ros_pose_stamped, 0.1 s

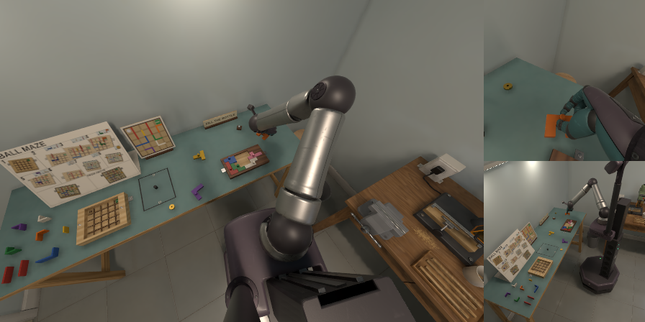R 622 -126 95, 33 9 -94, 27 -96 0, 1, tips 15 37 124, 16 60 125, 7 45 64, -10 42 58, -22 41 52. Base. Camera 11 138 790, 53 -11 -84, -21 -98 0
pose: {position: {x: 0.6225, y: -0.1261, z: 0.0946}, orientation: {x: -0.976, y: -0.133, z: -0.173, w: 0.022}}
gripper: {position: 0.0007}
thumb: {thumb_x: 0.0151, thumb_y: 0.0368, thumb_z: 0.1243}
index: {index_x: 0.0158, index_y: 0.0603, index_z: 0.1251}
middle: {middle_x: 0.0069, middle_y: 0.0447, middle_z: 0.0640}
ring: {ring_x: -0.0100, ring_y: 0.0415, ring_z: 0.0578}
little: {little_x: -0.0216, little_y: 0.0412, little_z: 0.0523}
base: {forward: 0.0000, left: 0.0000, turn_left: 0.000}

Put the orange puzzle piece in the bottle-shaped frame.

pose: {position: {x: 0.6055, y: -0.0951, z: 0.0949}, orientation: {x: -0.944, y: -0.280, z: -0.167, w: 0.048}}
gripper: {position: 0.0000}
thumb: {thumb_x: 0.0154, thumb_y: 0.0432, thumb_z: 0.1225}
index: {index_x: 0.0167, index_y: 0.0538, index_z: 0.1233}
middle: {middle_x: 0.0068, middle_y: 0.0447, middle_z: 0.0640}
ring: {ring_x: -0.0104, ring_y: 0.0410, ring_z: 0.0585}
little: {little_x: -0.0213, little_y: 0.0412, little_z: 0.0523}
base: {forward: 0.0000, left: 0.0001, turn_left: 0.000}
